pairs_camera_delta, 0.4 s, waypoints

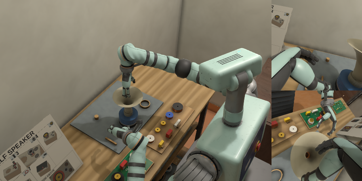R -23 -9 1443, 21 39 89, -35 88 -31, 66, tips 12 0 105, 18 78 106, 3 79 106. L -72 171 1398, 8 -16 98, 100 5 -7, 58, tips 12 -4 105, 18 -75 106, 4 -74 105. Base. Camera 1236, -1 -72 -70

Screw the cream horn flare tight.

R: position x=-23 y=+21 z=+21 rotation rx=+3.2 ry=-35.3 rz=-30.8 grip=+1 thumb thumb_x=+0 thumb_y=+1 thumb_z=+0 index index_x=+0 index_y=+0 index_z=+0 middle middle_x=-1 middle_y=+0 middle_z=+0 | L: position x=+0 y=+0 z=+0 grip=+1 thumb thumb_x=+0 thumb_y=+1 thumb_z=+0 index index_x=+0 index_y=+0 index_z=+0 middle middle_x=+0 middle_y=+0 middle_z=+0 | base forward=+0 left=+0 turn_left=+0.0
